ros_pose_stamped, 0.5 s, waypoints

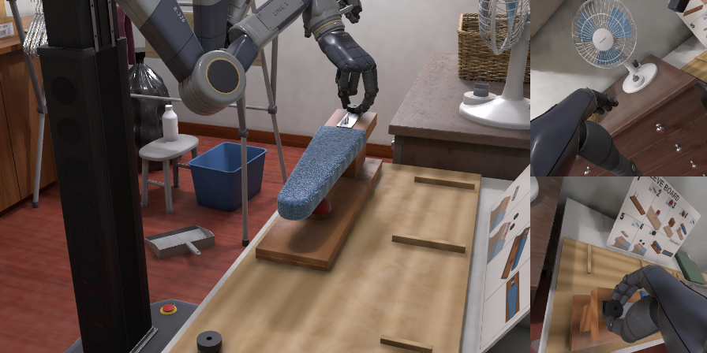R 461 38 149, 0 0 -100, 87 -49 0, 22, tips 15 28 124, 24 65 125, 7 65 125, -10 43 56, -22 42 51. L 323 358 242, 34 0 -94, -94 0 -34, 96, tips 15 12 123, 21 -106 124, 4 -106 125, -13 -107 122, -28 -104 102. Base. Camera 705 -1077 477, -33 86 -39, 93 36 -1
right_pose: {position: {x: 0.4611, y: 0.0383, z: 0.1491}, orientation: {x: 0.862, y: 0.507, z: 0.002, w: 0.001}}
right_gripper: {position: 0.0220}
right_thumb: {thumb_x: 0.0151, thumb_y: 0.0279, thumb_z: 0.1241}
right_index: {index_x: 0.0235, index_y: 0.0647, index_z: 0.1251}
right_middle: {middle_x: 0.0065, middle_y: 0.0651, middle_z: 0.1251}
right_ring: {ring_x: -0.0104, ring_y: 0.0430, ring_z: 0.0562}
right_little: {little_x: -0.0220, little_y: 0.0416, little_z: 0.0512}
left_pose: {position: {x: 0.3234, y: 0.3577, z: 0.2424}, orientation: {x: -0.696, y: 0.697, z: -0.121, w: 0.123}}
left_gripper: {position: 0.0960}
left_thumb: {thumb_x: 0.0150, thumb_y: 0.0120, thumb_z: 0.1231}
left_index: {index_x: 0.0211, index_y: -0.1057, index_z: 0.1242}
left_middle: {middle_x: 0.0040, middle_y: -0.1062, middle_z: 0.1253}
left_ring: {ring_x: -0.0126, ring_y: -0.1069, ring_z: 0.1215}
left_little: {little_x: -0.0282, little_y: -0.1044, little_z: 0.1022}
base: {forward: 0.0000, left: 0.0000, turn_left: 0.000}

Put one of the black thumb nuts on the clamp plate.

right_pose: {position: {x: 0.4616, y: 0.0392, z: 0.1497}, orientation: {x: 0.775, y: 0.632, z: 0.000, w: 0.002}}
right_gripper: {position: 0.0272}
right_thumb: {thumb_x: 0.0147, thumb_y: 0.0246, thumb_z: 0.1241}
right_index: {index_x: 0.0237, index_y: 0.0680, index_z: 0.1251}
right_middle: {middle_x: 0.0066, middle_y: 0.0682, middle_z: 0.1253}
right_ring: {ring_x: -0.0108, ring_y: 0.0426, ring_z: 0.0557}
right_little: {little_x: -0.0214, little_y: 0.0411, little_z: 0.0516}
left_pose: {position: {x: 0.3232, y: 0.3578, z: 0.2424}, orientation: {x: -0.695, y: 0.697, z: -0.121, w: 0.124}}
